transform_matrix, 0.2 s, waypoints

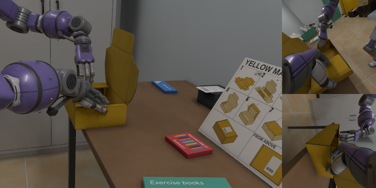R 469 -125 823, 79 2 -61, -2 100 0, 4, tips 12 37 124, 21 55 125, 4 56 125, -12 51 122. L 446 108 854, 0 0 -100, -2 100 0, 57, tips 15 -11 124, 21 -83 125, 4 -82 125, -12 -83 122. Base. Camera 233 -993 1172, 37 88 -31, 93 -36 8
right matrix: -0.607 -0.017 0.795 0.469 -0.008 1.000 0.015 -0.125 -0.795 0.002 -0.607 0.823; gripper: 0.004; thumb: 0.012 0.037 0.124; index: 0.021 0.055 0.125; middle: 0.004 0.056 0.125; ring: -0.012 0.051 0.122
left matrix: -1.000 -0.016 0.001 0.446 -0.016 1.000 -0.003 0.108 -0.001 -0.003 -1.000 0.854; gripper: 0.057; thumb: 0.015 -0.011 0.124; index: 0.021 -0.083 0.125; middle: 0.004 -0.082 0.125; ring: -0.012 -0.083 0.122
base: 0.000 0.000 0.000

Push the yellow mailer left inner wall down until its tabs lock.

right matrix: -0.615 -0.016 0.788 0.470 -0.011 1.000 0.012 -0.126 -0.788 -0.002 -0.615 0.817; gripper: 0.000; thumb: 0.016 0.058 0.116; index: 0.020 0.042 0.121; middle: 0.004 0.051 0.123
left matrix: -1.000 -0.016 -0.001 0.446 -0.016 1.000 -0.001 0.106 0.001 -0.001 -1.000 0.838; gripper: 0.056; index: 0.021 -0.082 0.126; ring: -0.013 -0.083 0.122
